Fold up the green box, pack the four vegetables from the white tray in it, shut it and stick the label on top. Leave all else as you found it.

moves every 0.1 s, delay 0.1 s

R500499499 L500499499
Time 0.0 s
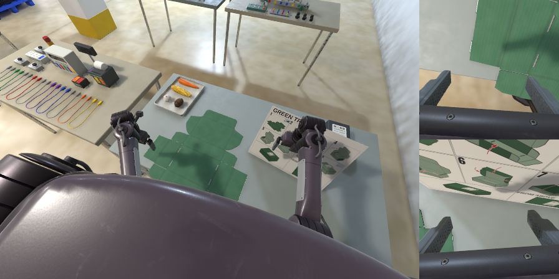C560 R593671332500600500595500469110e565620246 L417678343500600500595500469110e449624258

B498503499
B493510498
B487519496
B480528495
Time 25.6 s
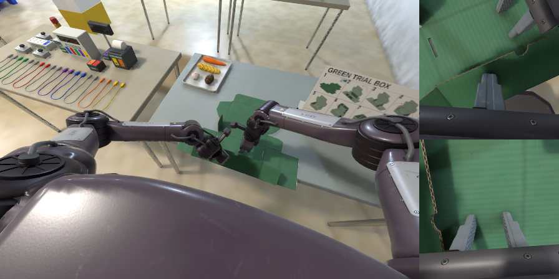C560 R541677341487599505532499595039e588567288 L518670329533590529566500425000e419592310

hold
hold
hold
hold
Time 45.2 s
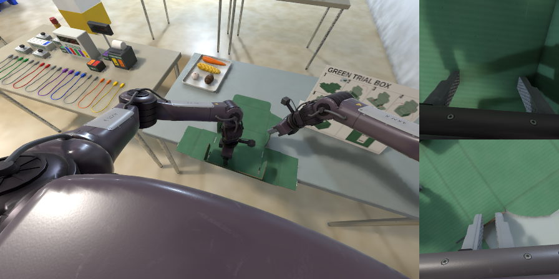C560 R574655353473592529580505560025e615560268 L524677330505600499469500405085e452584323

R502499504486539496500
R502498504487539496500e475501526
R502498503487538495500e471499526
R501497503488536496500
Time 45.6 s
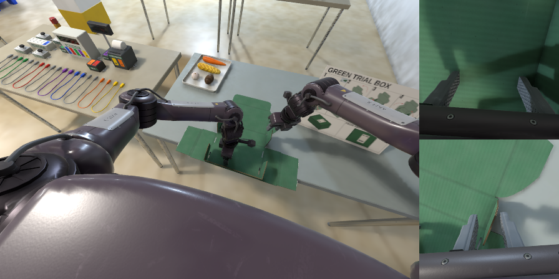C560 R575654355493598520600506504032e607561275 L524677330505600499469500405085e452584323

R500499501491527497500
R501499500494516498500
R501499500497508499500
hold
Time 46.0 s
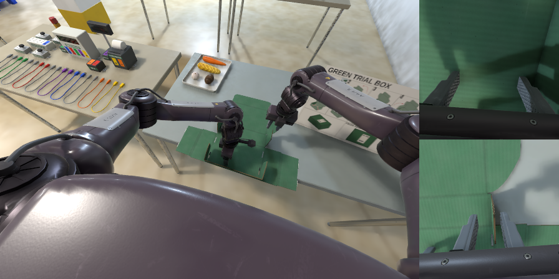C560 R576653355502600508595500469032e597562283 L525677330505600499469500405085e452584323

R500500499
hold
R500501499
R500506499
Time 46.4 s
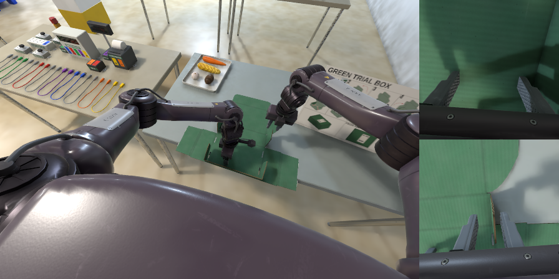C560 R575653355503600508595500468032e596562284 L525677330505600499469500405085e452584323

R501512499
R501521498500501500500 L499509499
R501527497 L499510499
R501524497
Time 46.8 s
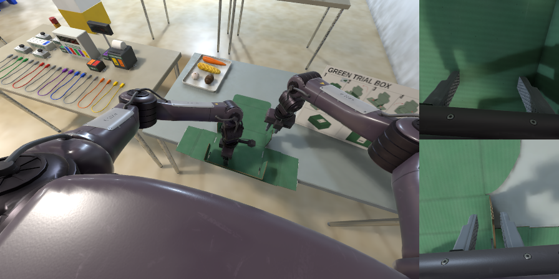C560 R576660355503600507594500467032e595565284 L525677330505600499469500405085e452584323

R500516498 L499511499
R500507500
R500502500
hold
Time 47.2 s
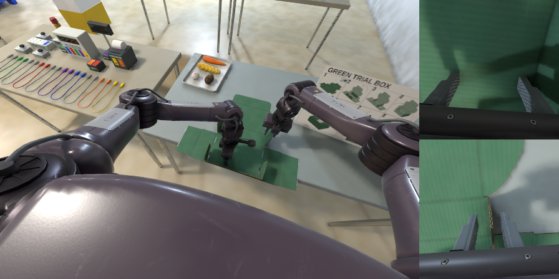C560 R576666355503600508594500467032e593569284 L525677330505600499469500405085e452584323

R500500499500501500468
hold
hold
hold
hold
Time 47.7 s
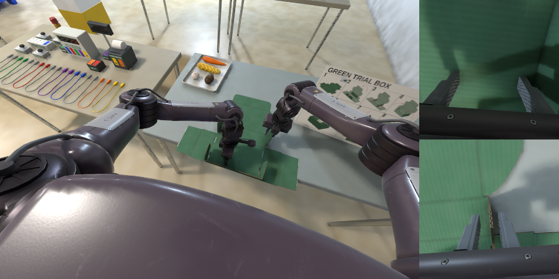C560 R576666355503600508594500466018e593569284 L525677330505600499469500405085e452584323

hold
hold
R499498498501500500500
R498495495502500500500 L499512499
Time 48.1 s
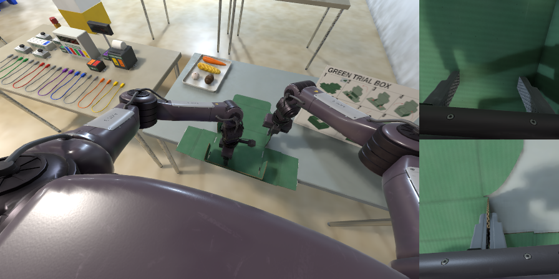C560 R576666355503600508594500466002e593569284 L525677330505600499469500405085e452584323

R496492489503500499500
R493489483503500499500e519494488
R491489479503500499500e519494487
R490490477503499500500e517495488 L499512499499499499500
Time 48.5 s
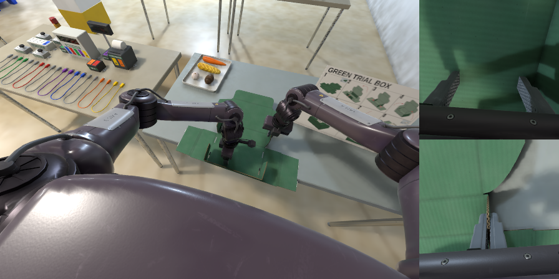C560 R575664352505599513594500466003e601568279 L525677330505600499468500405085e452584323

R488493476502499500500 L498512500
R487496476503498500500
R487500476503497500500
R487504476502498500500
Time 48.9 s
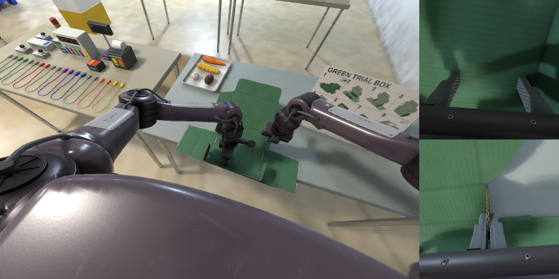C560 R572661342509597522593500464003e609567273 L524677330505600499467500405083e452584323

R487508475502498499500
R487512475502497499500
R488516478502497500500
R489518481501498500500
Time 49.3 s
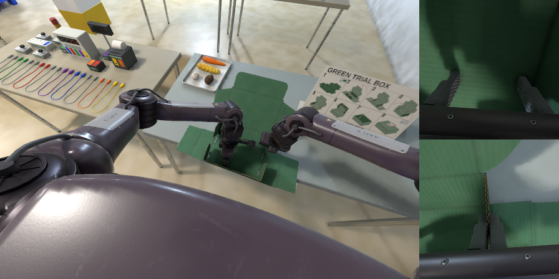C560 R569662334511595530594500465003e613568267 L525677330505600498467500405083e452584323

R491519485500498500500
R493518488500498500500
R494516492
R495516494499498501500
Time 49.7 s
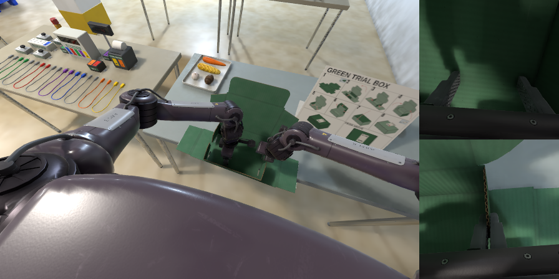C560 R567667329513593535594500465003e615572265 L525677331505600498467500405083e452584324

R496513496
R496510499499498501500e498501502
R497508500
hold
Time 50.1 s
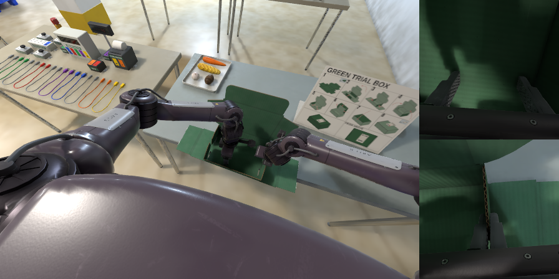C560 R566670327513592536594500465003e615573265 L525677331505600498467500405083e453584324

hold
L498504501
L498494501
L497474501e493486507
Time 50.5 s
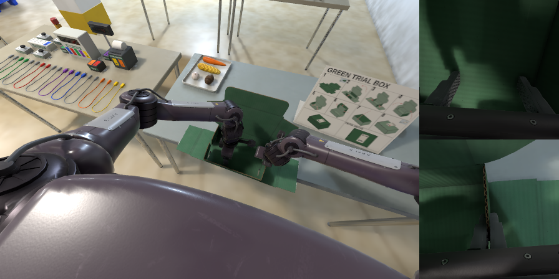C560 R566671327513592536594500466003e614573264 L525677331505600498468500405084e452584324

L495455503502500499500e490469514
L488449508506502497500e481456516
L480453513507503496500e472452513
R499503498499500500500 L471465517506503496500e465465505
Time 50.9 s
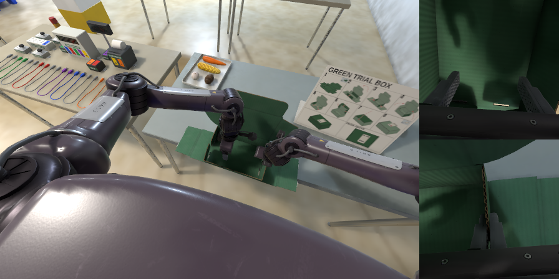C560 R566671326512592536594500466002e614572263 L522661332507600503467505406085e446572327

L466480518505502497500
L468496515503501498500
L474508511
L484514506
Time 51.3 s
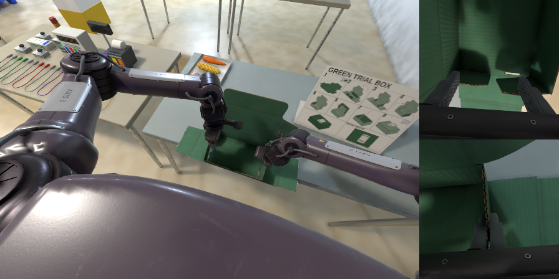C560 R566671326513592536594500466002e615572263 L509651339512599510465514407085e430562327

R499503497 L493515503501500501500
L498512500
L499510497
L498499498500500499500
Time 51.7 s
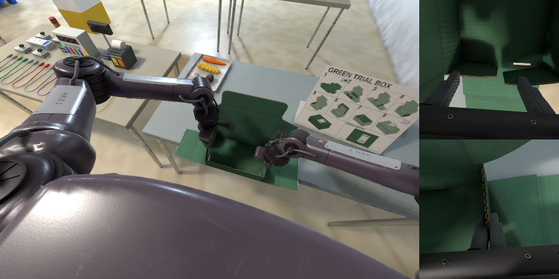C560 R565671326512592536594500467003e614573263 L504656341511599510464514408084e427564326

L495491497498498499460
L487484496494490497460
L478481493489481494460
L467484489483472491500
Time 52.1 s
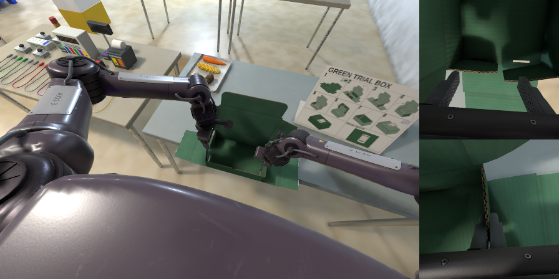C560 R565671326512593536594500467002e614572263 L503654340513599508467512406085e423563325

L460489487479466489500e448495470
L457496490478464489460e450495465
R501504498 L456504495478465490460e459498465
R501506498 L454515502478468492460e470499470
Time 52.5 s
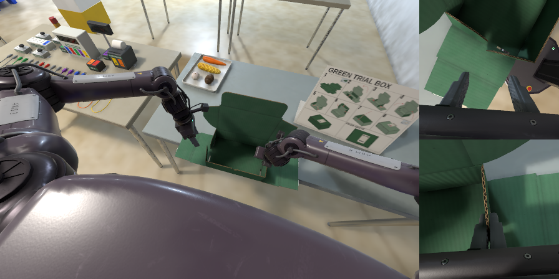C560 R566671326512593536594500467002e615573263 L487648336527596491512487402057e401561312

R501508498 L452524507479470494465e482501480
R502509498 L451529510479471495500
L451530512479472495500
R502509498 L456531511480474495500
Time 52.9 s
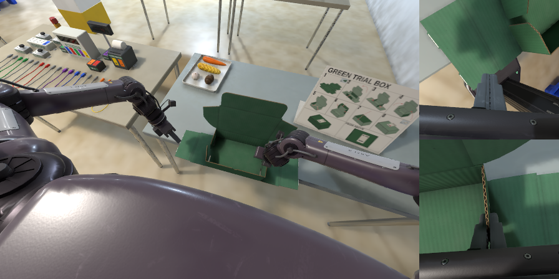C560 R566671326513592536594500466002e615573264 L467656338546586478552454428000e392561302

L465532509483477496500
L484535505488484497500
L503538501494491499500
L517538497498496500500
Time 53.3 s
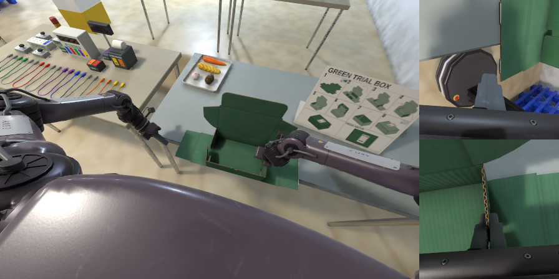C560 R566671326513592536594500466002e615573263 L449673343562575475568434470000e395569303

L524534494
L527522493
L526506493
L518488495
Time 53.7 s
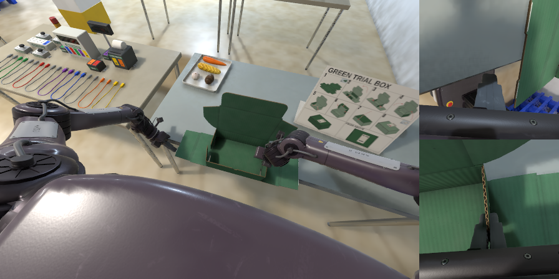C560 R566671326513592536594500466002e615573263 L458687341563574476569433473000e402578306

L509474497e489484498
L505466499
L506463499
L510462498
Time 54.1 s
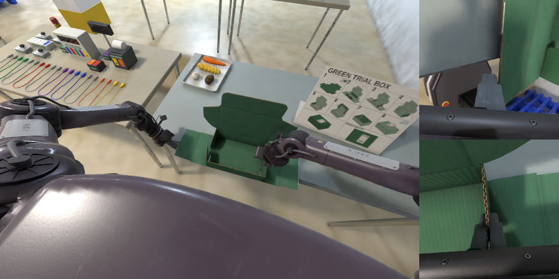C560 R566672326513592536594500466002e615573264 L463680340562574476569433473000e398573304

L513463497
L517465496
R502510498 L521467496500500500510
L525472499
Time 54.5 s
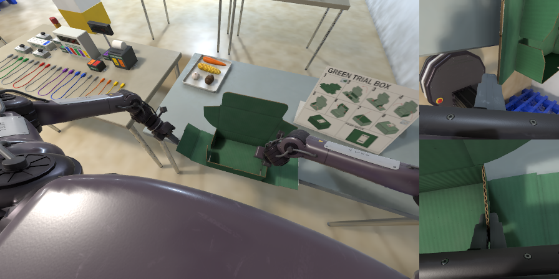C560 R566672326512593536594501466002e615573264 L467664339562574476569433473000e393566301

L528477505501500500530
L531483511503501500500
L533488516504500500540
L534491519505500501500
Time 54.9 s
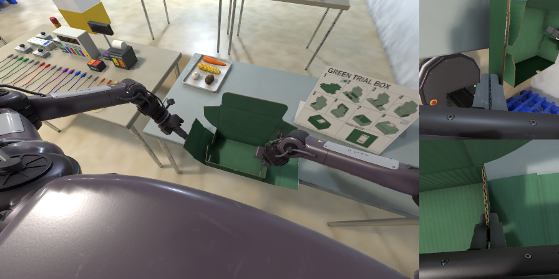C560 R566672327513592536594500466003e615573264 L479652340562575478570434471009e394566303

L534495520505500502537e520504519
L535498519506499502500
L534500517507499503500
R501508498 L533503511507499503500
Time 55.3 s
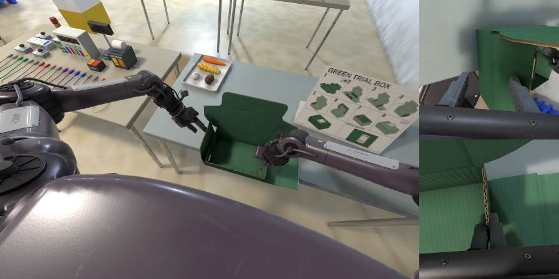C560 R566672326513592536594500466002e615573264 L492649348560578483571438467059e402568311

R501506498498499501500 L531505504507499503500
R501504498496499502500 L524506499506499503500
R501501499495499502500 L516504497504499502500
R501499499 L508502497
